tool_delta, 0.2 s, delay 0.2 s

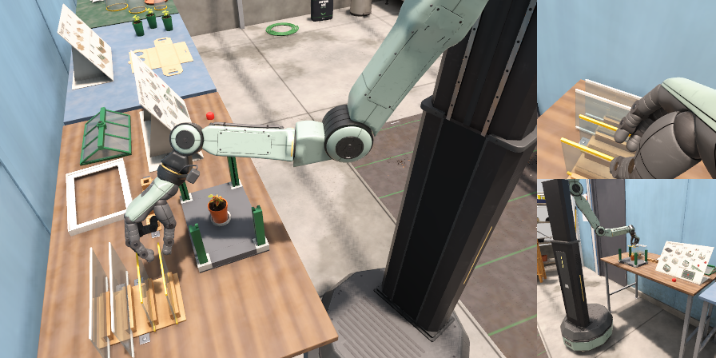R -295 689 540, 10 91 -40, -95 -4 -32, 18, tips 20 37 149, 31 74 150, 8 75 150, -13 48 80. Base. Camera 857, -4 67 74, 100 6 0

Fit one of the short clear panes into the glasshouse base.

R501501521499500499501t500500500i500500500m500500500r500500500 B500500500
